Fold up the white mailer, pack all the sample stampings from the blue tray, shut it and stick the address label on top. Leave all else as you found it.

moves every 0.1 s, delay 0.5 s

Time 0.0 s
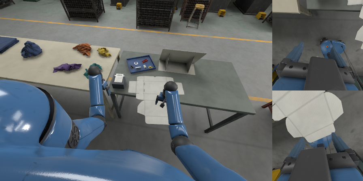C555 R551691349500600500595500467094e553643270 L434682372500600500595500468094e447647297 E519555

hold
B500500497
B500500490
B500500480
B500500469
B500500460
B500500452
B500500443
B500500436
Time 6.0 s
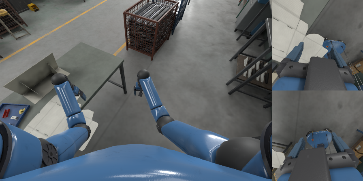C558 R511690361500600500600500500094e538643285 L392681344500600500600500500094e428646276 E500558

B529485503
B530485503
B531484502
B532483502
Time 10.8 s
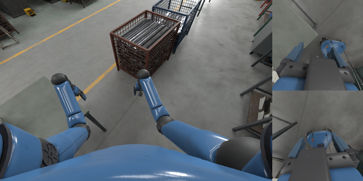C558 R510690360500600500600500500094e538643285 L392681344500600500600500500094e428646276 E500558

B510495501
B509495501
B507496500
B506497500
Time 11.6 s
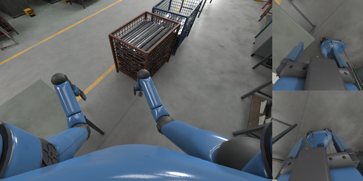C558 R510690361500600500600500500094e538643286 L392681344500600500600500500094e429646276 E500558

B502500501
B503499502
B504499502
B505499503
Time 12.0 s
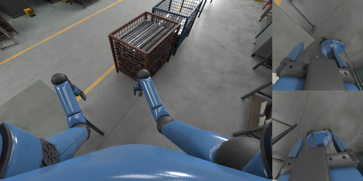C558 R510690360500600500600500500094e538643286 L392681344500600500600500500094e429646277 E500558

B506499504
B507498505
B508498505
B509498506
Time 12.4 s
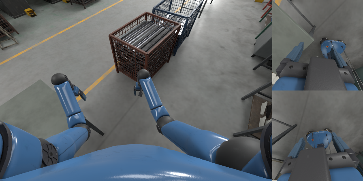C558 R511690361500600500600500500094e538643286 L392681344500600500600500500094e429646277 E500558

B510497507
B511497508
B512497508
B513497508
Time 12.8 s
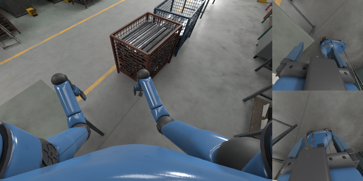C558 R511690361500600500600500500094e538643286 L392681344500600500600500500094e429646277 E500558

B514497509
B515497511
B516496511
B517495511
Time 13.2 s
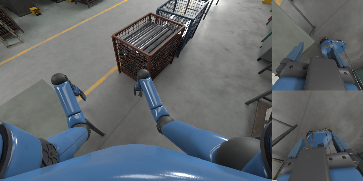C558 R510690361500600500600500500094e538643286 L392681344500600500600500500094e429646277 E500558

B518495512
B519496513
B520496514
B521495514
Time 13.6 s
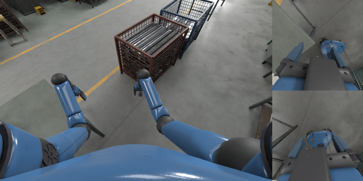C558 R510690361500600500600500500094e538643285 L392681344500600500600500500094e429646277 E500558

B522495514
B523495515
B524494516
B524494517
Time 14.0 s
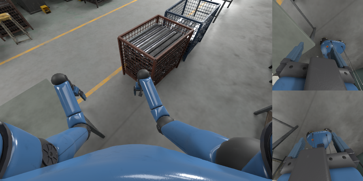C558 R510690361500600500600500500094e538643285 L392681344500600500600500500094e428646276 E500558

B525494517
B526494517
B527494518
B528494519
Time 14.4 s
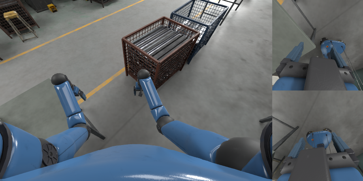C558 R511690361500600500600500500094e538643285 L392681344500600500600500500094e429646276 E500558

B528493519
B529493519
B530493520
B531493520
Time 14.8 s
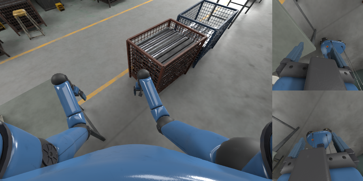C558 R510690361500600500600500500094e538643285 L392681344500600500600500500094e429646276 E500558

B531493521
B531493521
B532493522
B533492522
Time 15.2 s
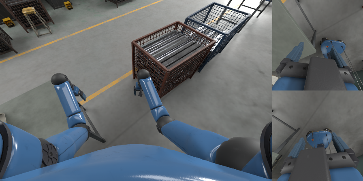C558 R510690361500600500600500500094e538643284 L392681344500600500600500500094e429646276 E500558

B534492523
B534492523
B534492523
B535492523
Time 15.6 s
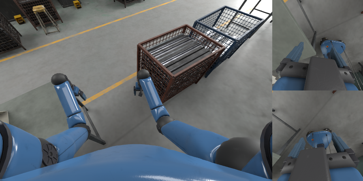C558 R510690360500600500600500500094e538643284 L392681344500600500600500500094e429646276 E500558

B536492524
B536492524
B536492524
B537492524
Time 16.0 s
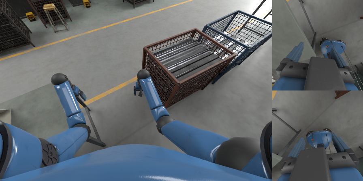C558 R510690360500600500600500500094e538643284 L392681344500600500600500500094e428646276 E500558

B537492525
B537492525
B537491525
B538491525
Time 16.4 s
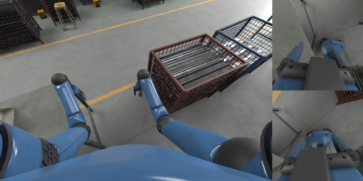C558 R510690361500600500600500500094e538643284 L392681344500600500600500500094e429646276 E500558

B538492526
B538492526
B538491525
B539491525
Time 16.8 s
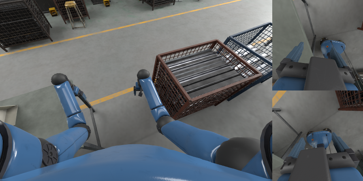C558 R510690361500600500600500500094e538643284 L392681344500600500600500500094e429646276 E500558

B539491526
B539491526
B538491526
B539492526
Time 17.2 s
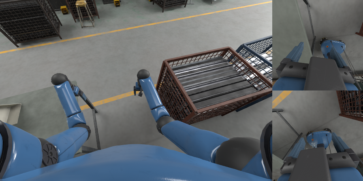C558 R510690360500600500600500500094e538643284 L392681344500600500600500500094e429646275 E500558

B539492526
B539491526
B538491526
B538491526
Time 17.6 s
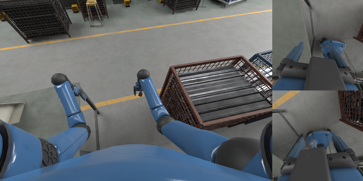C558 R510690361500600500600500500094e538643286 L392681344500600500600500500094e429646277 E500558

B538492525
B539491526
B538491526
B538491525
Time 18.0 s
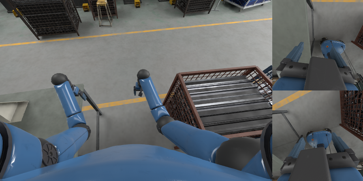C558 R511690361500600500600500500094e539643284 L393681344500600500600500500094e429646276 E500558

B537492525
B537492525
B537492525
B537492524
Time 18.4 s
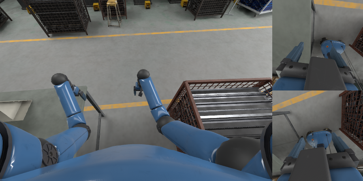C558 R510690361500600500600500500094e538643284 L392681344500600500600500500094e429646276 E500558

B536492524
B536492524
B535492524
B535492523
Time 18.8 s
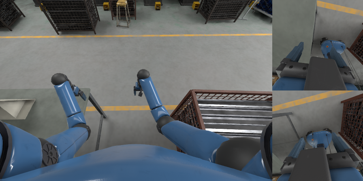C558 R510690360500600500600500500094e538643284 L392681344500600500600500500094e429646275 E500558

B534492523
B534492523
B533492522
B533492522
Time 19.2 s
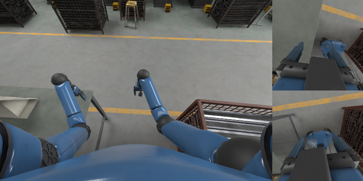C558 R510690360500600500600500500094e538643284 L392681344500600500600500500094e429646276 E500558

B532493522
B532493521
B531493520
B531493521
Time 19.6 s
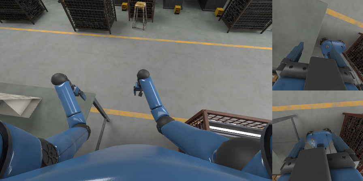C558 R510690361500600500600500500094e538643286 L392681344500600500600500500094e429646277 E500558

B530493520
B529493519
B528494519
B527494519
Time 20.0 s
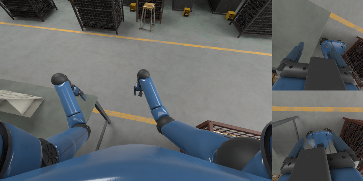C558 R510690360500600500600500500094e538643284 L392681344500600500600500500094e429646276 E500558

B526494518
B526494517
B526494517
B524494516
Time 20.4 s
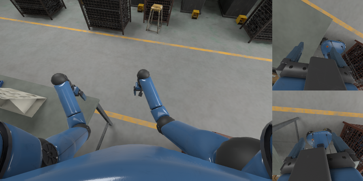C558 R510690360500600500600500500094e538643284 L392681344500600500600500500094e429646276 E500558

B523494516
B523495515
B522495515
B520495514
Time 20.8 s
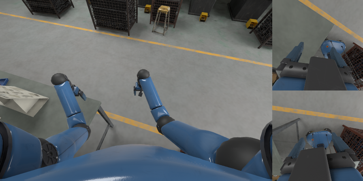C558 R511690361500600500600500500094e538643285 L392681344500600500600500500094e429646276 E500558

B519495513
B519496512
B518496512
B517496512
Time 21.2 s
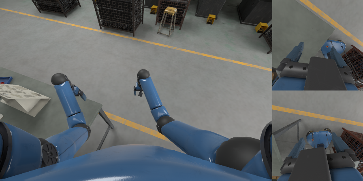C558 R510690361500600500600500500094e538643285 L392681344500600500600500500094e429646276 E500558

B516496511
B515496510
B514496509
B513497509
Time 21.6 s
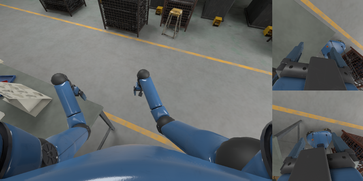C558 R510690361500600500600500500094e538643285 L392681344500600500600500500094e429646276 E500558

B512497508
B511497507
B510498507
B509498506
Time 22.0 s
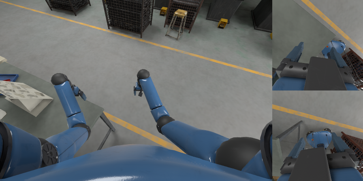C558 R511690360500600500600500500094e538643285 L392681344500600500600500500094e429646276 E500558

B508498505
B507498505
B506499504
B505499503
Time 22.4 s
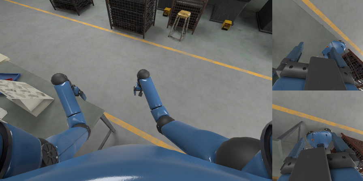C558 R510690360500600500600500500094e538643286 L392681344500600500600500500094e429646276 E500558

B504499502
B503499502
hold
hold
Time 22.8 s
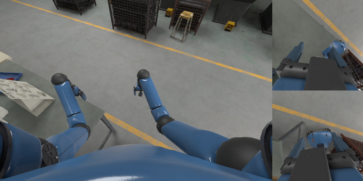C558 R510690360500600500600500500094e538643286 L392681344500600500600500500094e429646277 E500558

hold
hold
B501499501
B502498503
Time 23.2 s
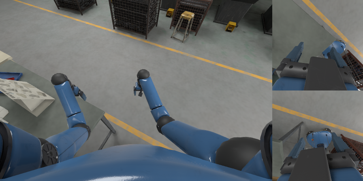C558 R510690360500600500600500500094e538643286 L392681344500600500600500500094e429646277 E500558

B503496506
B505494509
B507491512
B509489515
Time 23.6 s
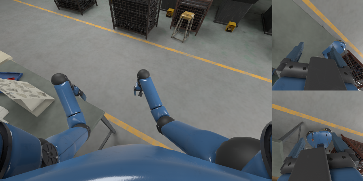C558 R510690361500600500600500500094e538643286 L392681344500600500600500500094e429646277 E500558

B511487518
B513486521
B514484524
B515482527
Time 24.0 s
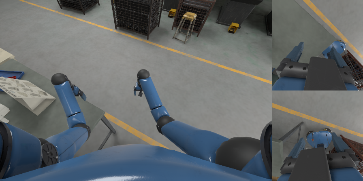C558 R511690361500600500600500500094e538643286 L393681344500600500600500500094e429646277 E500558

B517480529
B519479532
B521477535
B522475537
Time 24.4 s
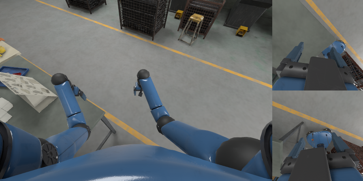C558 R510690361500600500600500500094e538643287 L392681344500600500600500500094e429646277 E500558

B523473539
B525472542
B527471544
B528469546
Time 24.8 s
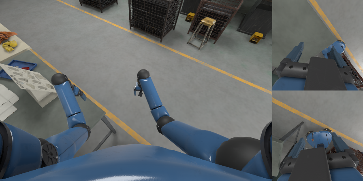C558 R510690361500600500600500500094e538643285 L392681344500600500600500500094e428646277 E500558

B529468549
B530466551
B531465552
B532464554
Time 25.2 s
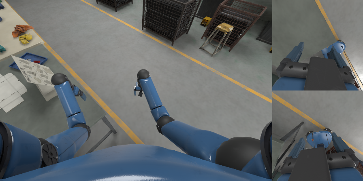C558 R510690361500600500600500500094e538643284 L392681344500600500600500500094e428646277 E500558

B534463556
B535462557
B536462559
B537461560
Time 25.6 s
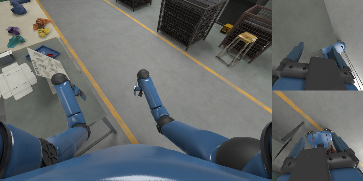C558 R511690361500600500600500500094e538643284 L392681344500600500600500500094e428646277 E500558

B537460561
B538459563
B538458564
B539457564
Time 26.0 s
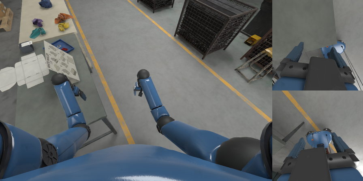C558 R510690361500600500600500500094e537643284 L392681344500600500600500500094e428646277 E500558

B540457565
B540457565
B540457566
B540457566
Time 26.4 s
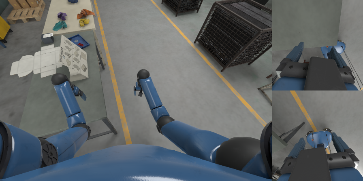C558 R510690361500600500600500500094e537643284 L392681344500600500600500500094e427646277 E500558

B541457567
B541457566
B541456566
B540456566
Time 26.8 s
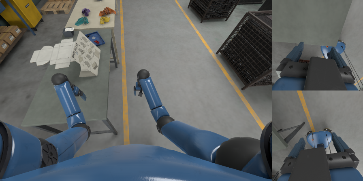C558 R510690361500600500600500500094e537643283 L392681344500600500600500500094e427646277 E500558

B540457566
B539458565
B539458565
B539458564
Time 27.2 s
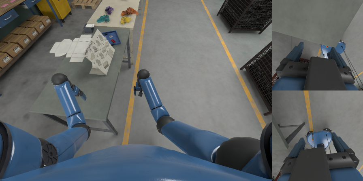C558 R510690361500600500600500500094e537643284 L392681344500600500600500500094e427646277 E500558

B539458563
B537459562
B537460561
B536461559
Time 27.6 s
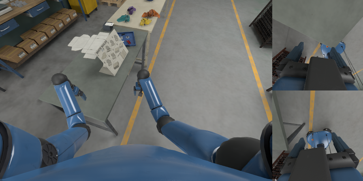C558 R510690361500600500600500500094e537643283 L392681344500600500600500500094e427646277 E500558

B535462558
B534463557
B533464555
B532464553
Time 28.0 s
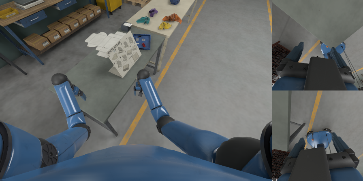C558 R510690360500600500600500500094e537643283 L392681344500600500600500500094e427646277 E500558

B531466551
B530467550
B528468547
B527470545
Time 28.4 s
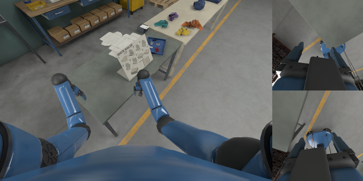C558 R510690361500600500600500500094e537643284 L392681344500600500600500500094e428646277 E500558

B526472543
B524473541
B522474538
B521476535
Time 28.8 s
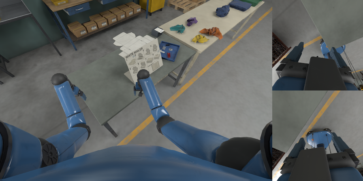C558 R510690361500600500600500500094e537643284 L392681344500600500600500500094e427646277 E500558

B520477533
B518479531
B516481528
B514483525
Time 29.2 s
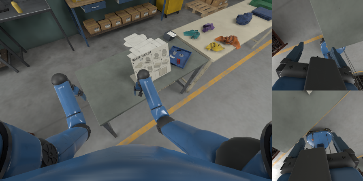C558 R510690360500600500600500500094e538643284 L392681344500600500600500500094e428646277 E500558

B513485522
B512487520
B510489517
B508491514
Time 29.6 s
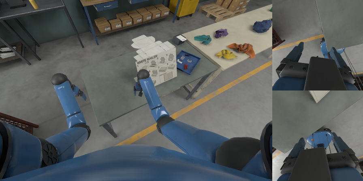C558 R510690360500600500600500500094e538643285 L392681344500600500600500500094e428646277 E500558

B506493510
B504494507
B502496505
hold
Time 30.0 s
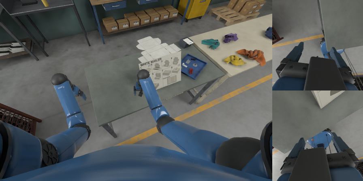C558 R510690361500600500600500500094e538643286 L392681344500600500600500500094e429646277 E500558

hold
hold
hold
hold
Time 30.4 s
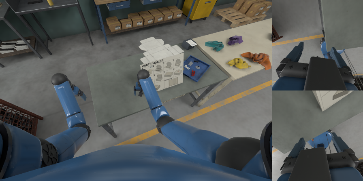C558 R510690360500600500600500500094e538643286 L392681344500600500600500500094e429646277 E500558

hold
hold
R513500500504493497497 L512502500504506504496
R526500501508486493492 L524504500508513509491
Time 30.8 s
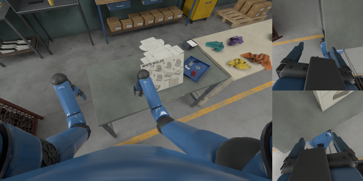C558 R511690361500600500600500500094e538643286 L392681344500600500600500500094e429646277 E500558

R535501500510483491500 L533505499510518512500
R539501500512480490487 L539505500512521514484
R544501501514476488500 L544506501514523515500
R548500502515474486494 L546506501515525516494
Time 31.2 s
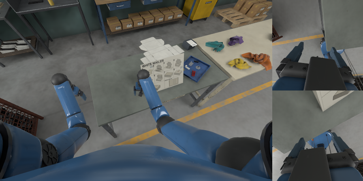C558 R511690361501600501600499502094e538643286 L393681344499600501600501499094e429646277 E500558

R548500502516474486500 L547506502515525517500
R548500502516473486495 L549506502515525517494
R547499502516473486500 L550506502515526516500
R547499503516473486496 L550506502515526516500
